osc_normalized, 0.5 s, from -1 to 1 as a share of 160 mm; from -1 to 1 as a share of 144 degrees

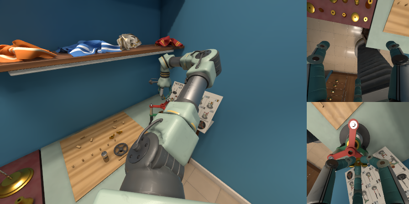R 29 -751 262, 0 1 -100, -33 -94 -1, 15, tips 0 -14 145, 14 7 145, -14 8 146. L 451 -29 325, 0 0 -100, 0 -100 0, 142, tips 0 82 147, 71 -41 147, -71 -41 147. Base. Head -84 32. Camera 33 -92 634, 9 -84 -53, -99 -10 0

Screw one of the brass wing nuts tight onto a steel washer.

[-0.127, -0.171, -0.127, -0.001, -0.002, 0.021, 0.99, 0.000, 0.000, 0.000, 0.000, 0.000, 0.000, 0.000, 0.000, 0.000, 0.001, -0.002, 0.000, 0.000, 0.000, 0.000, -1.00, 0.000, 0.000, 0.000, 0.000, 0.000, 0.000, 0.000, 0.000, 0.000, 0.000, 0.000, 0.000, 0.000, 0.000]
